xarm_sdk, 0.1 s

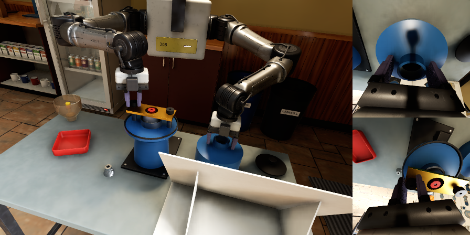R 578 -116 232, 0 0 -100, -21 98 0, 24. L 585 192 99, 0 0 -100, 22 98 0, 76. Camera 1156 25 552, -84 0 -54, -4 100 6
right.set_servo_cartesian([578.1, -115.8, 232.0, -179.9, 0.0, -168.0])
right.set_gripper_position(216)
left.set_servo_cartesian([584.9, 192.0, 99.0, -179.8, 0.1, 167.4])
left.set_gripper_position(683)

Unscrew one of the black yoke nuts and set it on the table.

right.set_servo_cartesian([579.8, -114.8, 232.0, -179.9, 0.0, -141.0])
right.set_gripper_position(123)
left.set_servo_cartesian([585.5, 192.3, 99.2, -179.8, 0.1, 167.4])
